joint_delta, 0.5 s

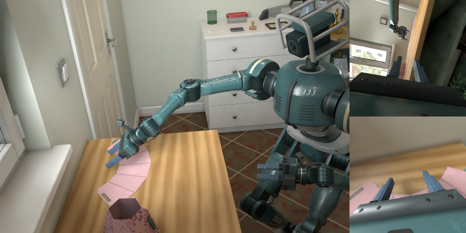R joints 89 33 -94 54 -140 62 73, 744 -390 870, 65 -49 -58, -59 -81 1, 77. L joints -9 17 -6 134 -110 45 48, 402 71 866, 61 -80 0, 1 1 -100, 32. Torso joints 247. Base. Camera 1217 693 1667, -52 -70 -49, -77 63 -8

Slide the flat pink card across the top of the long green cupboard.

R475497497510486502537500 L500500500500500500500500 B500500500
